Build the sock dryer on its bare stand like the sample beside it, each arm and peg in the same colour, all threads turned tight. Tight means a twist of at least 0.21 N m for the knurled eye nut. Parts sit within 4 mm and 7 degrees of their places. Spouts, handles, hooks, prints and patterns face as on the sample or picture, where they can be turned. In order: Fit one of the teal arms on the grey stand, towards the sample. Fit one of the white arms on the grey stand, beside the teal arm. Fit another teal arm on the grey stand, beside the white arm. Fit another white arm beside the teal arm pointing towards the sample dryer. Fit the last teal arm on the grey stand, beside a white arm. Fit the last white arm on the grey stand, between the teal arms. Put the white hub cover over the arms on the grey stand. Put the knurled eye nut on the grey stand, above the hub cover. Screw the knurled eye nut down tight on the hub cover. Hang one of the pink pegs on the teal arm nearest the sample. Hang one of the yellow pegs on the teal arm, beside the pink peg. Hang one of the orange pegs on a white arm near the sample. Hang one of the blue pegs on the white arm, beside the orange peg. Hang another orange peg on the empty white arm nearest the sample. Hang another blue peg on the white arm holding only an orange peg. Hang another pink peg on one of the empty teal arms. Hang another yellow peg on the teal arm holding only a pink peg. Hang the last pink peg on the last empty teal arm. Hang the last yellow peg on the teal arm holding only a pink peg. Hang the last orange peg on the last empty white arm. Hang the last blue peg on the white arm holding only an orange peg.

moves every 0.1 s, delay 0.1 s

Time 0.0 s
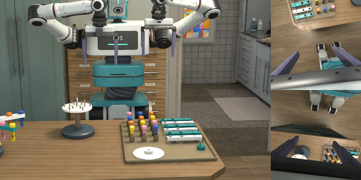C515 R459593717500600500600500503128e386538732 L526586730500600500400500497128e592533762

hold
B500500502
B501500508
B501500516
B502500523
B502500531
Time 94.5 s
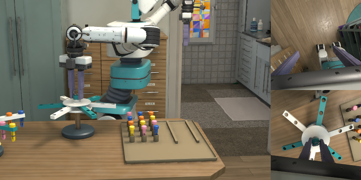C515 R438617659500600500585500447028e513556667 L572586829500600500480500402128e556533901

R500500501500534500511
R500500501500519500500
R500500501500507500500
hold
hold
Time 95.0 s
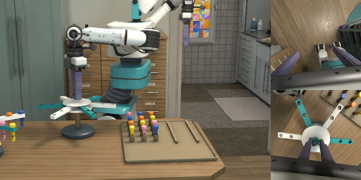C515 R438617659500600500548500412032e512558666 L572586829500600500480500402128e556533901

hold
hold
hold
R500500500500486500500
R500500500500472500500
R500500500501461500500
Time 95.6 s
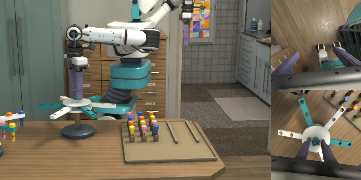C515 R438617660500600500560500420039e512558667 L572586829500600500480500402128e556533901

R500500500501452500500
R500500500500448500500
R500500500500448500500
R500500500500448500500
R500500500500448500500
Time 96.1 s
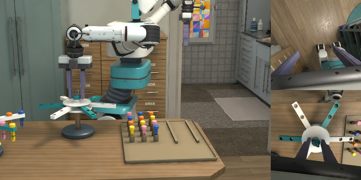C515 R438618660500600500600500498039e513553668 L572586829500600500480500402128e556533901

R500500500500448500500
R500500500500448500500
R500500500500448501500
R500500500500448501500
R500499499500448500500
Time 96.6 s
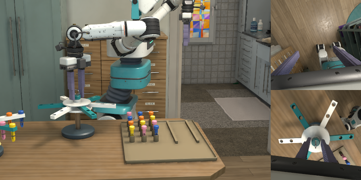C515 R438618660500600500557500582039e513547670 L572586829500600500480500402128e556533901

R500499500500448500500
R500500500500448500500
R500500500500448500500
R500500499500448500500
R500500500500448501500
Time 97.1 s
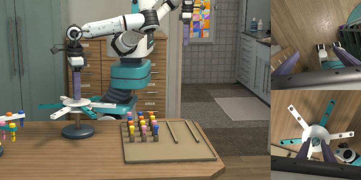C515 R438617659500600499464501593039e511539673 L572586829500600500480500402128e556533901

R500500500500448501500
R500500501500448500500
R500500500500448500500
R500500499500448500500
R500500500501448500500
